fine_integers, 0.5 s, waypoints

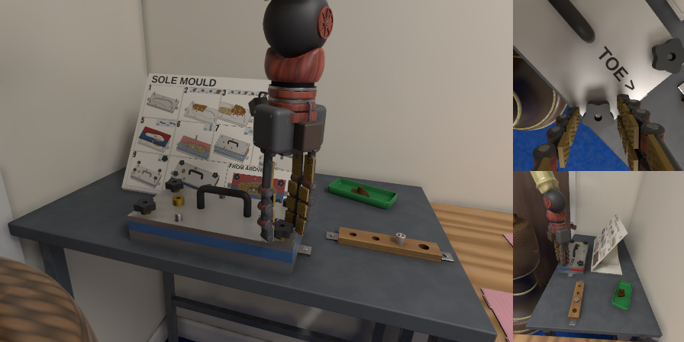R 440 -210 80, 0 0 -100, 73 -68 0, 44. Camera 17 -252 320, 92 19 -35, 21 -98 3
44003,-20959,7960,-28802,-12545,-28,4409

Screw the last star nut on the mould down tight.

43978,-20925,7953,-17802,-25944,-29,4412
